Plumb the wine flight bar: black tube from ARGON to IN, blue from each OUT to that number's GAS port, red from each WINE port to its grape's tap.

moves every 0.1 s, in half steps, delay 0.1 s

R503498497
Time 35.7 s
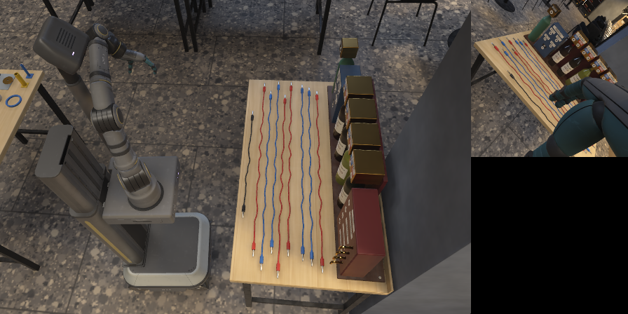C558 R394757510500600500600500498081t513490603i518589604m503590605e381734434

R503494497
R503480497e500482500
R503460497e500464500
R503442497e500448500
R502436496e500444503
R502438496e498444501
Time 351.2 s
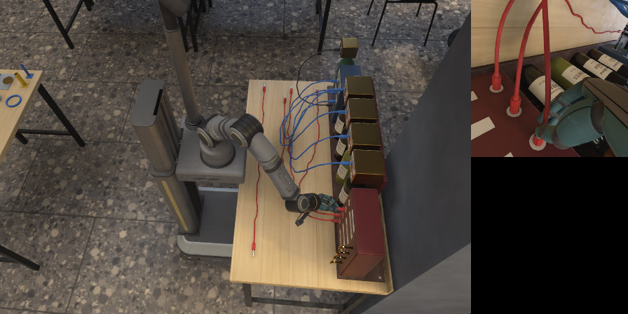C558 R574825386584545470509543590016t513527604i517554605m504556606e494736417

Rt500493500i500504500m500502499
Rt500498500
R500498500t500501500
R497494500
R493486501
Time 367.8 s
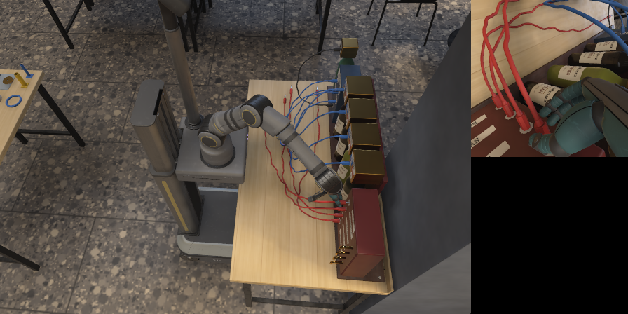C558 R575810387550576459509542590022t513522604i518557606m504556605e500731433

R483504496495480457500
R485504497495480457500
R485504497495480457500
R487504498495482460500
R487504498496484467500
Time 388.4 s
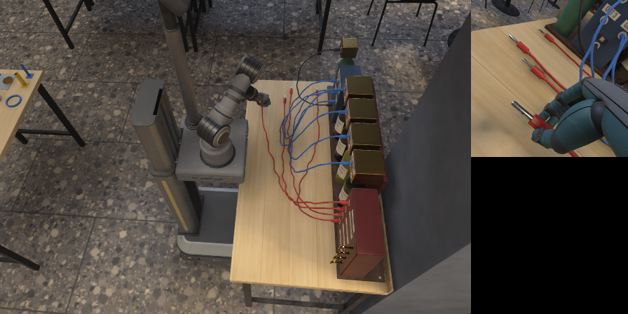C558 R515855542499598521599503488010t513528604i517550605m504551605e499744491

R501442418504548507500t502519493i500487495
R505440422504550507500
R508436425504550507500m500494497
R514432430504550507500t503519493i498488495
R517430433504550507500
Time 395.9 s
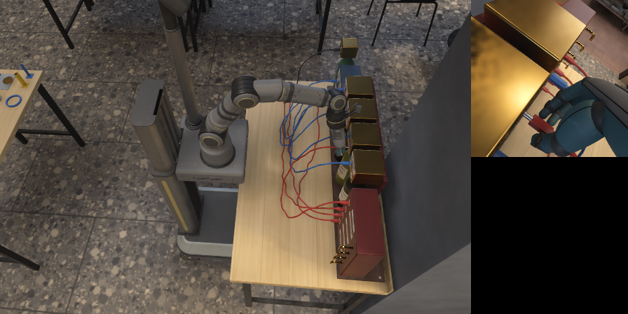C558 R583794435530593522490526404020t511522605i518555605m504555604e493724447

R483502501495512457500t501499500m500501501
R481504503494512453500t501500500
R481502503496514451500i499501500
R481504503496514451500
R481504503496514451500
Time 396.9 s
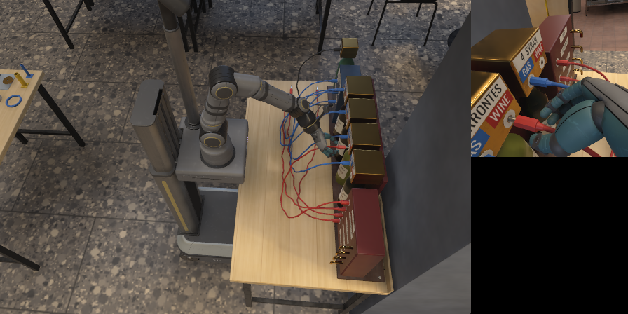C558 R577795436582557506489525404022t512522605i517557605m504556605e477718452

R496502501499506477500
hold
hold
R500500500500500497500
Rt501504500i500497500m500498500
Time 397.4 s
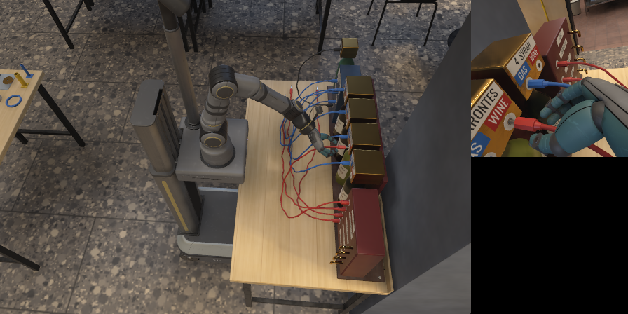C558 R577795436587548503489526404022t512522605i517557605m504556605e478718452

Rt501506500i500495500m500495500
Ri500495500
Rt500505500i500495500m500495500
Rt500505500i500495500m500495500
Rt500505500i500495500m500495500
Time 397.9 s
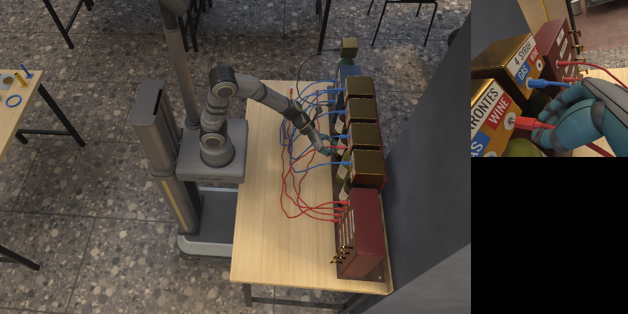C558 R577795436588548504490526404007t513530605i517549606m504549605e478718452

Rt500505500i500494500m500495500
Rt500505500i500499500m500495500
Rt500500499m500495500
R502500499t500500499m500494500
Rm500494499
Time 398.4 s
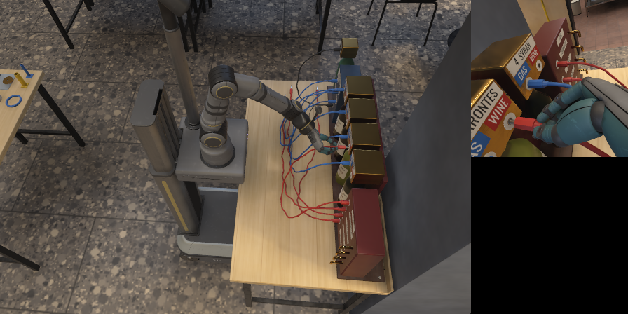C558 R577795436588548504490526404003t513531605i517548606m504543606e477718452

Rt500508498i500494498m500497498
Rt502520493i499486495m500494496
Rt503528486i499481491m501491494
Rt504529485i499480490
R506500498m500490494
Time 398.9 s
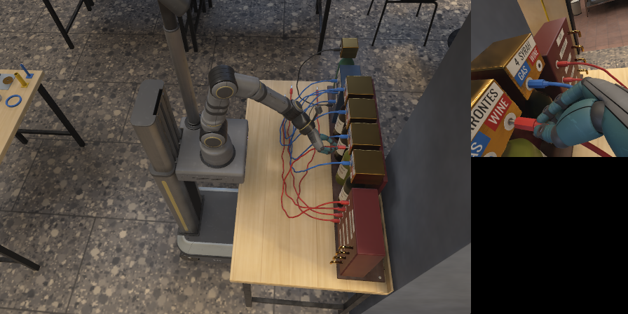C558 R577795436588548504490526404000t514533604i517547606m506542605e477718452

R510500497t503530484i499479489m498489494
R517500496t502528485i498480490m498490494
R525500495t503529485i498479490m498489494
R530500495
R536502496t503524489i498483492m501493497
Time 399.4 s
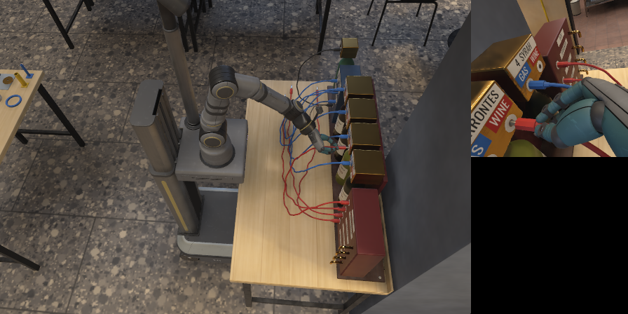C558 R578794436588548503489526404000t514534604i519546606m505541605e479718452

R539502496t502521491i498485493m499494497
R539504496t502522490i498484493
Rt502519492i497487494
hold
R512504498t503521491i496487494
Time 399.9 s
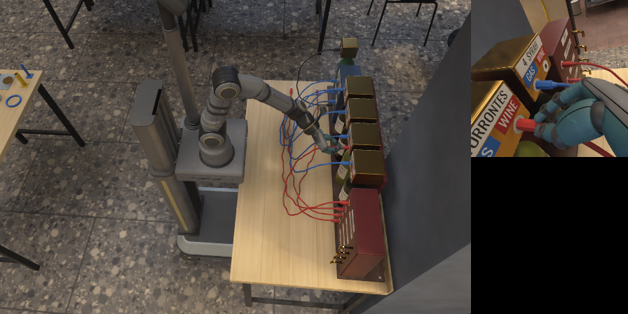C558 R581794435588548503489526404000t512533604i518547606m503540604e481719452

R504504499t503522490i499484493m501494497
R497504500
R493502501t503524489i496484493
hold
R494502500t503525488i495483492m501492496
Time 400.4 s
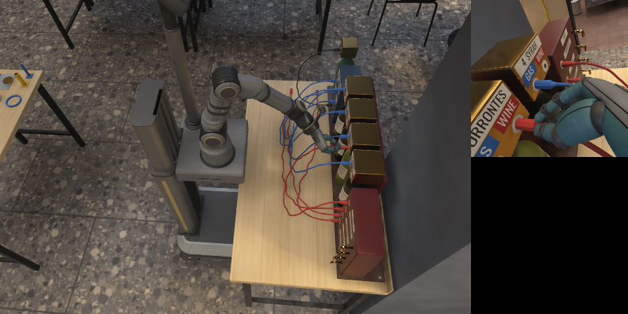C558 R580794436588548503490526404000t512534604i516546605m503541605e480719452

Rt503521491i501485494m501494497
Rt502517494i500488496m501496498
Rt501511496i497494498m501497499
Rt500507498i497501500m501497499
hold
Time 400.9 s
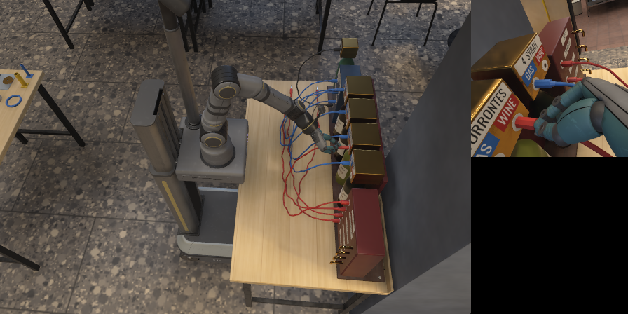C558 R580794436588548504490526404000t511535604i518538603m503542606e479719452

Ri500502501
Rt503508497i500501500
Rt503510497m500494497
Rt504511496i499500500
Rt504509497i500500501m500495498
Rt503501499i500507502m501502499
Rt503491500i501516502m501511499
Rt503487500i501517502m501514499
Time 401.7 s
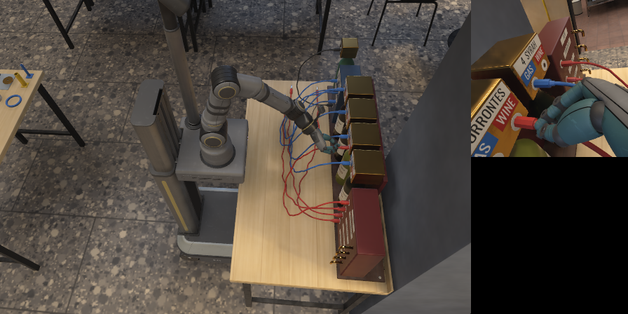C558 R579794436588548504490526404000t510533604i517539602m503545606e479719452

Rt503488501i501521503m500514499
Ri500522504m500512499
Ri500523504m500505500
Ri500519503m500500501
R502498499t500499500i500500501
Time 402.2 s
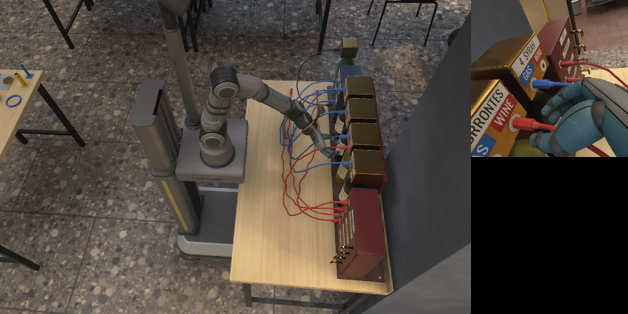C558 R579795436588548504490526404029t513522605i518566605m503559605e479719452

R496492501i500494500m500498500
R490484501500500503500i500492500
R480474501500500506500
R470466502500498513500
R460462502502496521500
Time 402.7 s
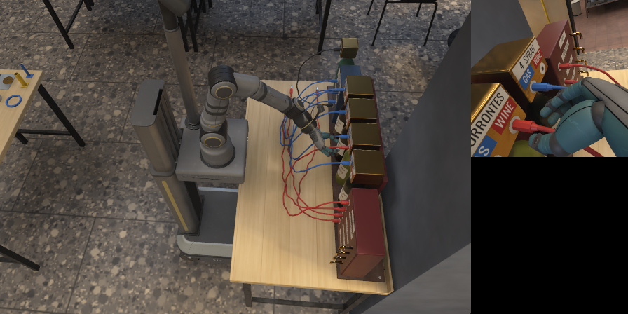C558 R576790436586551504489525404024t513521605i518558606m503558605e475718452

R453464503505492530500
R449470504505490540500
R449474504506488545500
R449478504506486547500
R447480505507486549500
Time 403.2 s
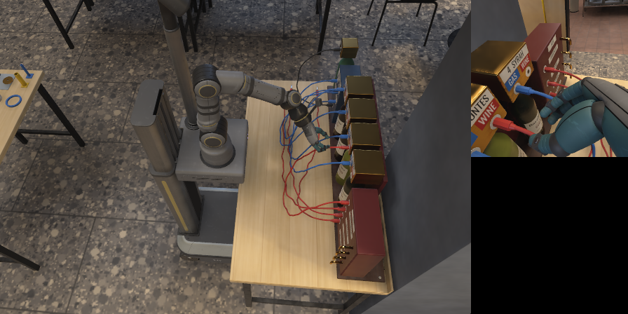C558 R565785437568572511489525404024t513521605i518557606m503558605e463717453

R447480505506486550500
R448480507507486549500
R453484506506486545500
R461486504507488539500
R472490500505492530500
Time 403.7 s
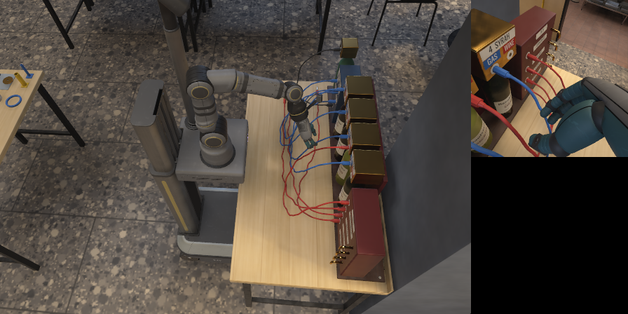C558 R555783438544588519489526404024t513521605i518557606m503558605e459717452

R483492501502494521500
hold
R497498500
hold
hold
hold
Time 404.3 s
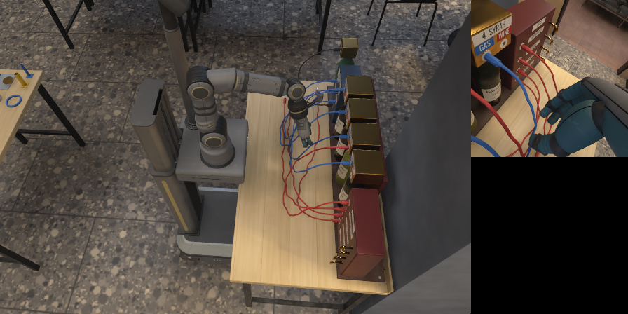C558 R552782439535591520490526404024t513521605i518557606m503558605e459717452

hold
R500502497
hold
hold
R502500499
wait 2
B499503500
B497513500
B493528500
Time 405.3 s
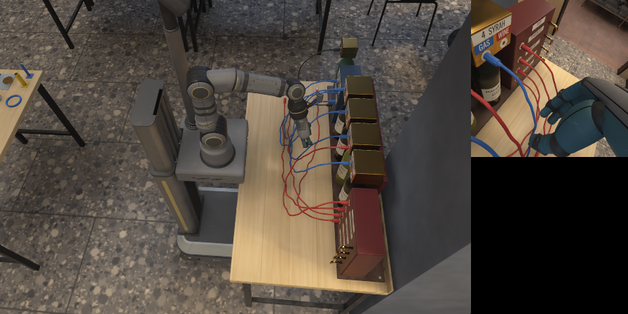C558 R552782439535591521490526404024t513521605i518557606m503558605e459717453

B490542500
B488550500
B488550500
B489542500
B493528500
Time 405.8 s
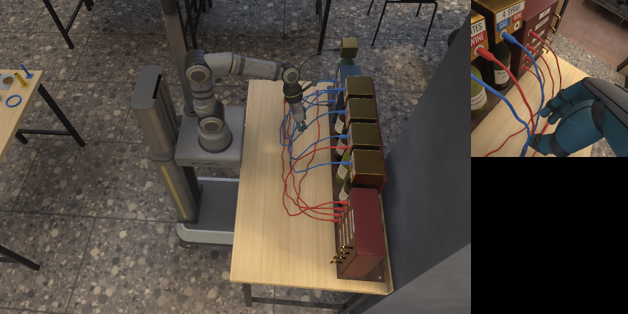C558 R549782464536591520490525404024t513521605i518557606m503558605e456717476

hold
hold
hold
hold
hold
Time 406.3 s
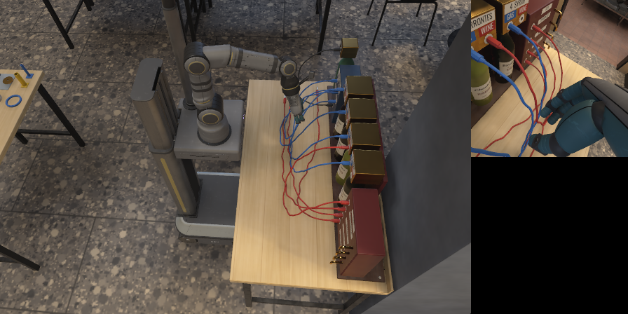C558 R548782466536591520490526404024t513521605i518557606m503558605e456717479

hold
hold
R504494507500496500500
R505488522497490500500
R510478546497482500500
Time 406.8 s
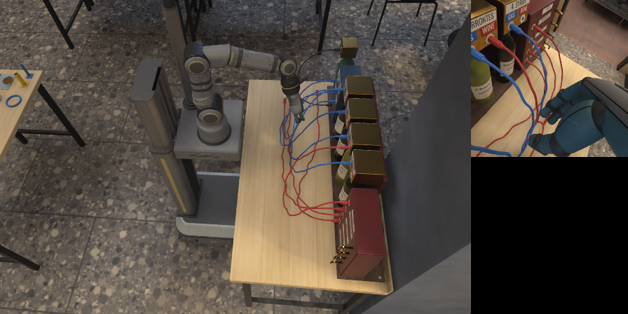C558 R549781468535591521491525404024t513521605i518557606m503558605e455717479

R514472569494472500500
R515468595493464498500
R513472615492456499500
R504484625490452498500
R495502630490450501500
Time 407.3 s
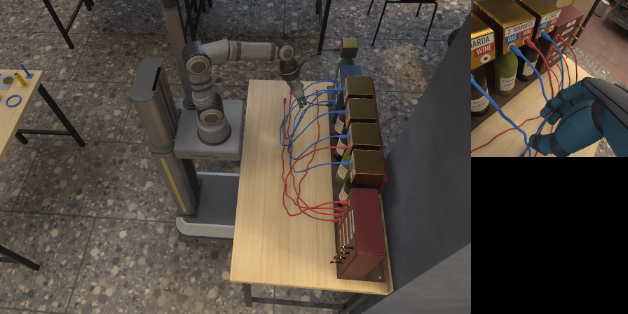C558 R550776489530592524518519404024t513521605i518557606m503558605e455717480

R485522628490450498500
R475540626492450499500
R470554619492450499500
R465566613492450499500
R462576608492450499500
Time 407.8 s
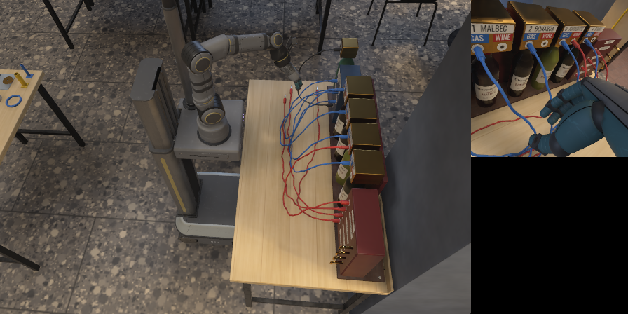C558 R546784512522594526547513413024t513521605i518557606m503558605e456717481

R461582603490450498500
R463588599490450498500
R463592596490450501500
R467598591490450501500
R470604588490450501500
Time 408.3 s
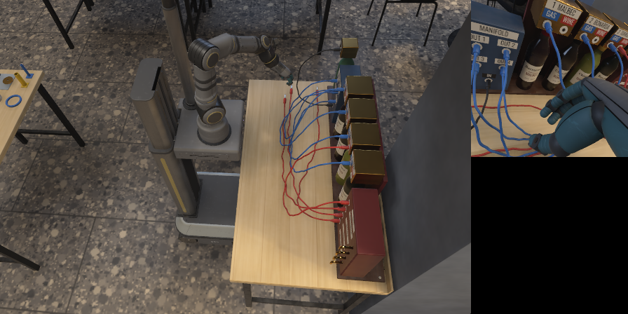C558 R538802532514596525574506433024t513521605i518557606m503558605e464717485

R476608583492450499500
R482614578492450499500
R490618569492450499500
R499622561492450499500
R511626553493450498500
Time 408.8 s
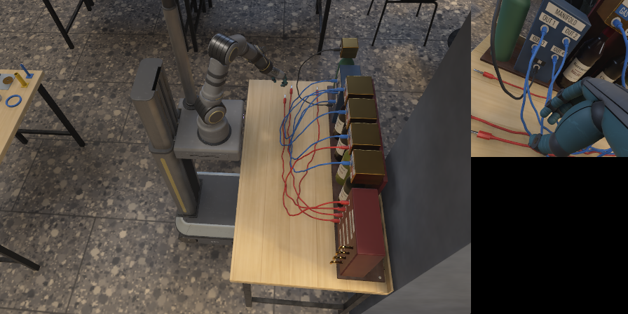C558 R534825547506597521593502462024t513521605i518557606m503558605e481723496

R522626544493452498500
R528620534493458498500
R531606524494466500500
R529582515496474498500
R522558508499484498500
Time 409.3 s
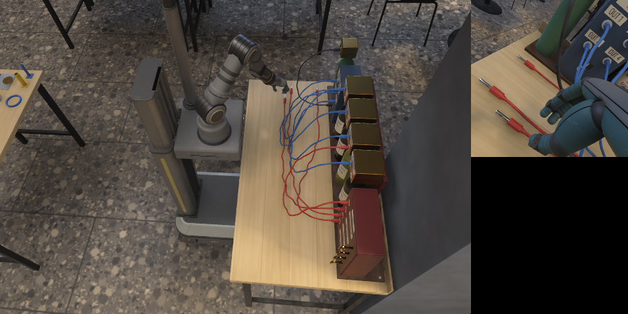C558 R538848555501598517599501489024t513521605i518557606m503558605e497736507

R515532503
R509514498
hold
hold
hold
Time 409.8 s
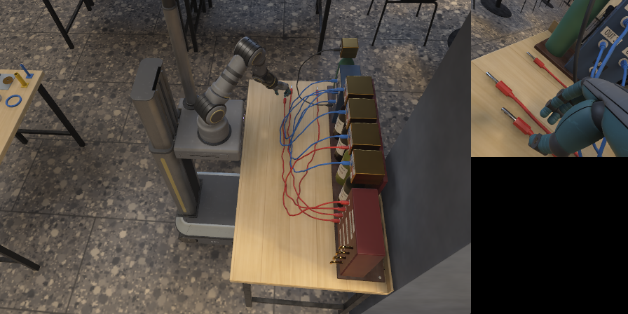C558 R540852555501598517600500493024t513521605i518557606m503558605e499739509

hold
hold
hold
R502496499
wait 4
R504508499
R510518502
R518536503
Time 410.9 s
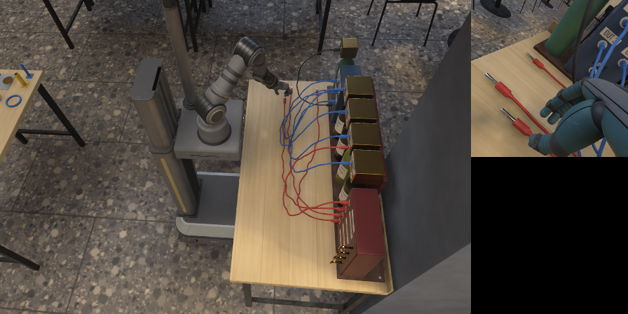C558 R541853556501598517600500493024t513521605i518557606m503558605e500740509

R522552505500502500500
R525564505
R524568506
R518560506
R511548504
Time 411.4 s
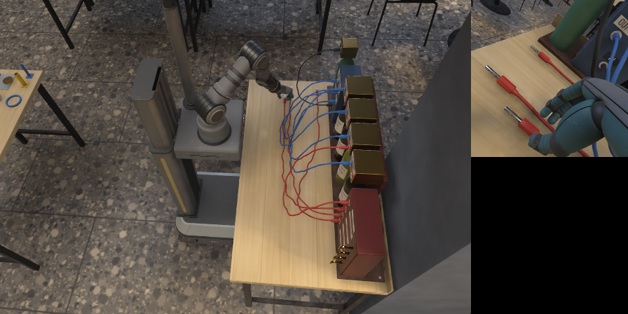C558 R545863557501599517600500492024t513521605i518557606m503558605e505750513

R504532502
R503520500
hold
R500506500500500500500
hold
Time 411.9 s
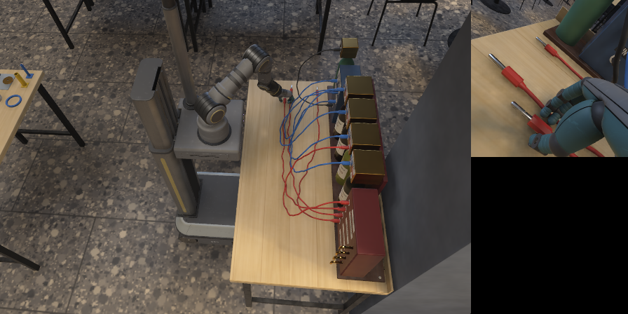C558 R546868558502598517600500492024t513521605i518557606m503557604e507754514

Rt500503500i500496500m500499501
Rt500505500i500494500m500497501
Rt500505500i500493500
Rt500505500i500493500m500496501
Rt500505500i500493500
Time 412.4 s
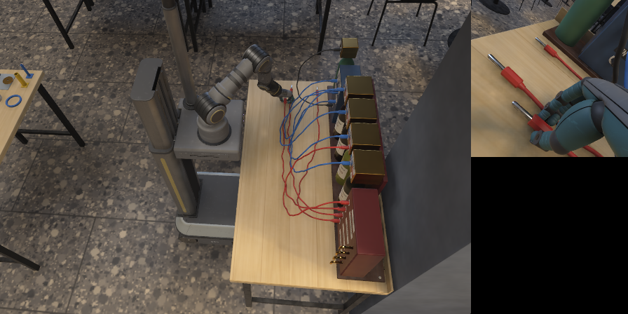C558 R546868558502599517600499492015t513525605i518551606m503555605e507754515

Rt500500499i500499499m500496500
Rt500500499m500495500
Rm500495500
hold
Rm500496501
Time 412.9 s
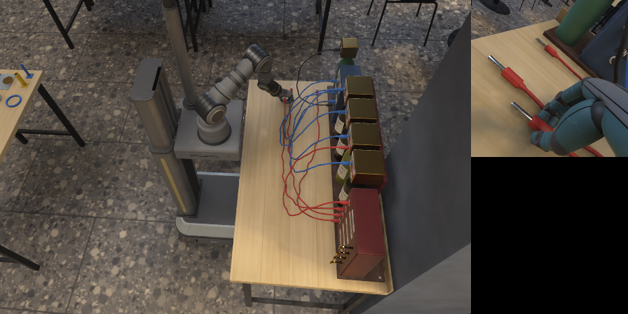C558 R546868558502599517600499492013t512524604i518551605m503550605e507754515

Rt501504499i500497499m501500500
Rt501512497i500493498m500498499
Rt502519494i499488496m500496498
Rt502520493i499488495m500495498
Ri499488495
